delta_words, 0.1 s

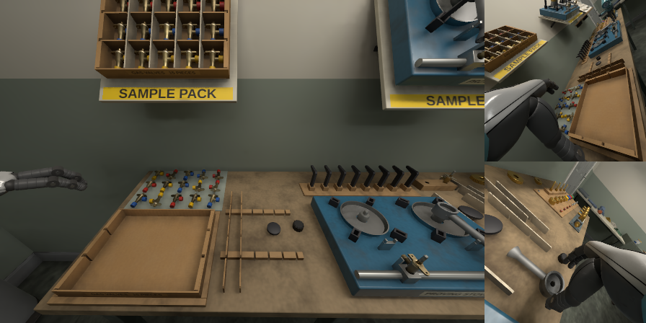R 735 380 168, 0 100 0, 100 0 -2, 74, tips 15 2 125, 21 91 125, 4 91 125. L -384 253 199, 19 96 18, -72 26 -65, 96, tips 16 36 106, 21 -130 107, 4 -130 108. Base. Head 0 33. Camera 439, 0 54 84, 100 0 0

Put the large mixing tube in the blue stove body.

R down 6 tipaway 0 close 1t500500500i500499500m500500500 L right 0t499500501i500500500m500500500 B500500500 E499500
